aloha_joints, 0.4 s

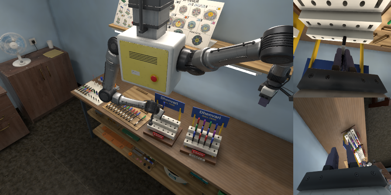R joints 38 137 -77 128 107 -48 -82, 130 -591 533, 0 0 -100, -94 33 0, 24. L joints -10 20 -82 112 -45 -77 71, 123 -22 200, 62 -17 -77, 26 96 0, 8. Torso joints 655. Base. Camera -807 -414 1171, 68 37 -63, 48 -88 -1
[-0.181, 0.345, -1.438, 1.962, -0.784, -1.339, 1.247, 0.09, 0.655, 2.386, -1.352, 2.227, 1.864, -0.837, -1.433, 0.26, 0.655, 0.000, 0.000, 0.000]

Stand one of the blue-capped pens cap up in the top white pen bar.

[-0.144, 0.152, -1.498, 1.719, -1.049, -1.283, 1.379, 0.06, 0.656, 2.387, -1.350, 2.227, 1.867, -0.840, -1.435, 0.26, 0.654, 0.000, 0.000, 0.000]
